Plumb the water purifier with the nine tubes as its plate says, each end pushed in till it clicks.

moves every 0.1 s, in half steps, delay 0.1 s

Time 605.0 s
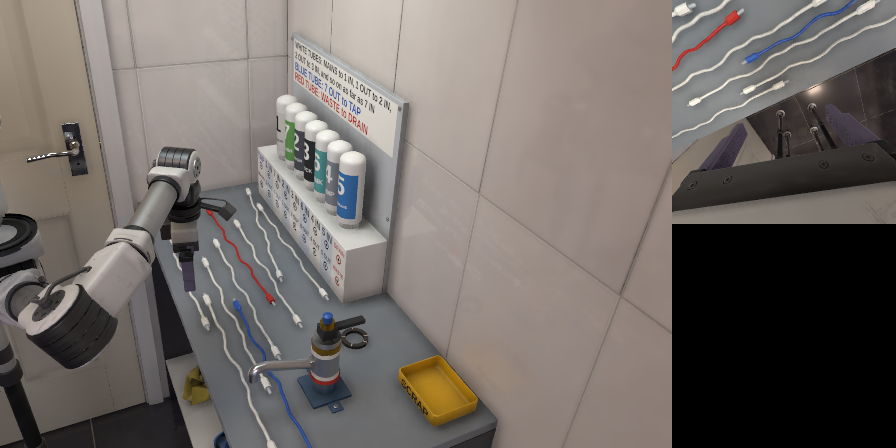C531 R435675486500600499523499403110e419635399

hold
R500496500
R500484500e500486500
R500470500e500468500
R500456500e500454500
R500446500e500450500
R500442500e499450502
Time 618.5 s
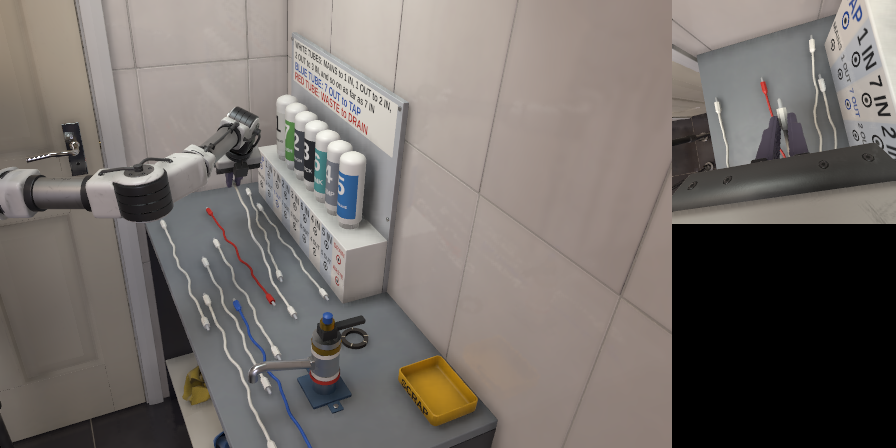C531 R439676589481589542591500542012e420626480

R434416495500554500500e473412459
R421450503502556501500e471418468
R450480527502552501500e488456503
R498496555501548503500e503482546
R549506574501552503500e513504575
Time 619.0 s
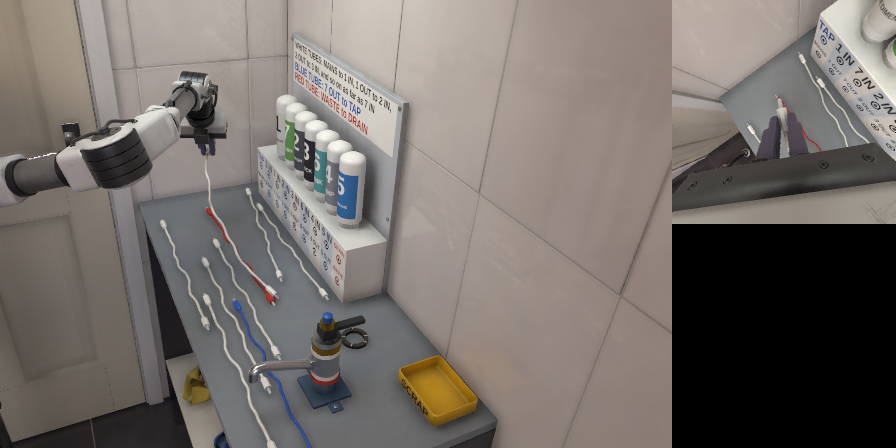C531 R425658590501589546600499501012e414607473

R579514577502558501500e513512584
R585538569500562500500
R578566559501562498500
R563594545501562498500
R549608532501562498500e501524573
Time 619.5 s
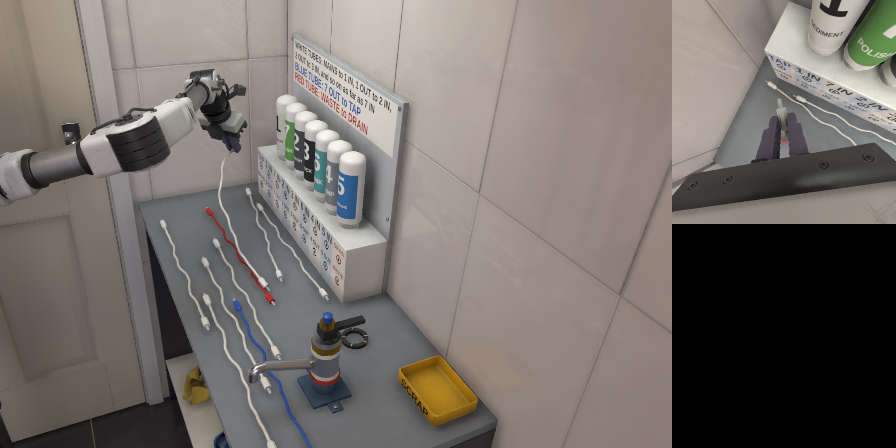C531 R441665608522588541589500454012e417609494

R536618522501562498500e499530572
R528618516501560498500e498538570
R520610509500552500500e499548564
R514594504498540499500e498546552
R506566501498526499500e497534534
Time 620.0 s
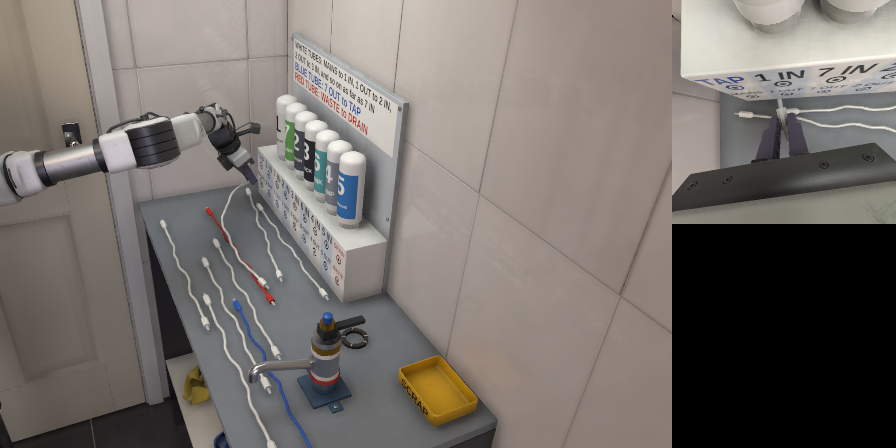C531 R450692614540588526555500416012e417618511

R503538499e499518517
R503514499500504500500
hold
R500502500
hold
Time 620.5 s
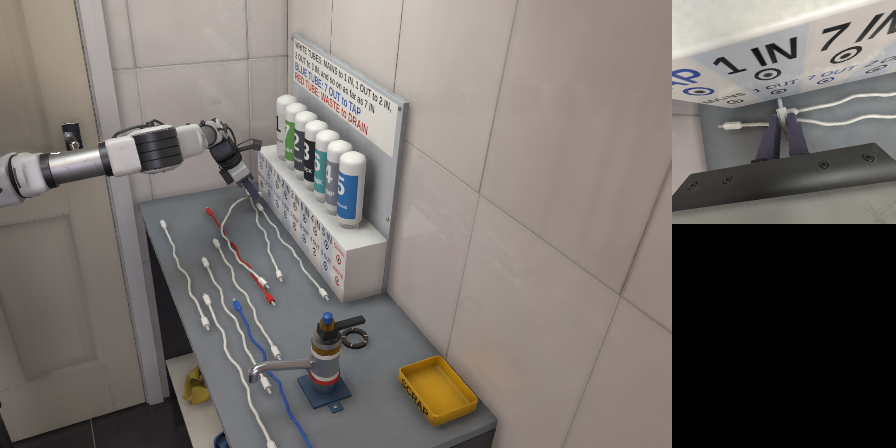C531 R452701614543588521544499410012e417623516

hold
hold
R504500500
R510502502501500503500
R515502505
R516502508
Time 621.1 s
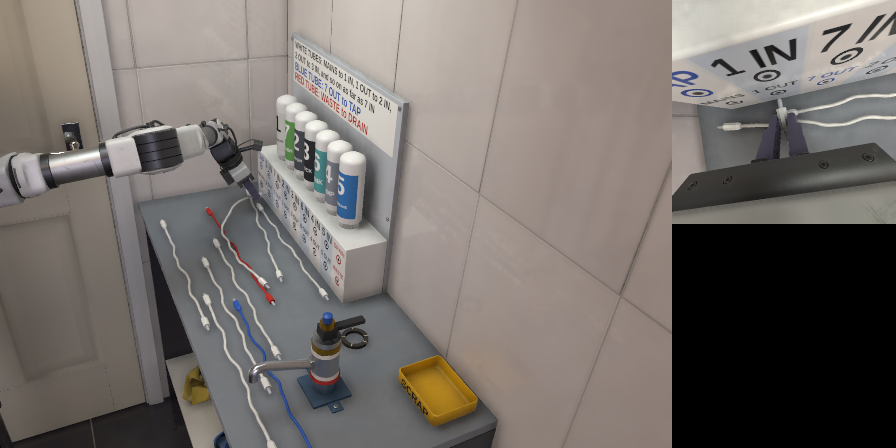C531 R453702614542588521544500410012e417624516

R518500509
R520500509
R525502512501500498500
R533502515
R531502515503500495500
